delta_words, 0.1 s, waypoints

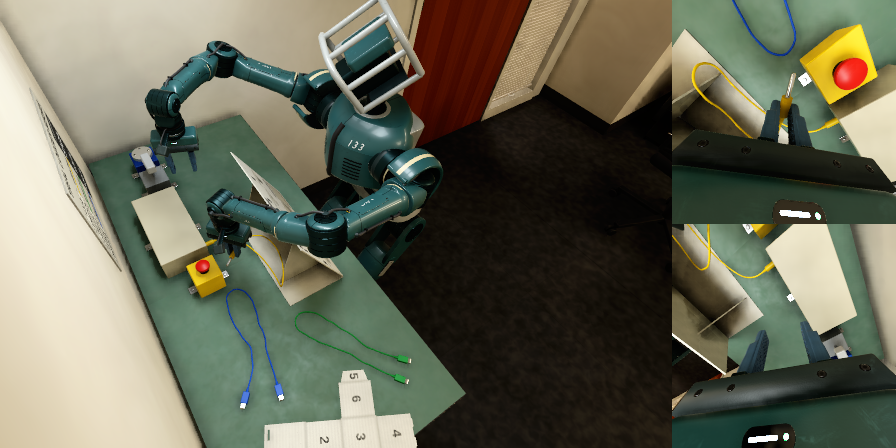R -379 800 811, 0 100 -1, -97 -1 -24, 46. L -237 966 645, 0 100 0, -96 0 29, 13. Base. Camera 1089, 5 79 62, 100 -6 0

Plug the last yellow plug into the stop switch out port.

R right 0 L down 21 tipaway 0 close 13 B500500500
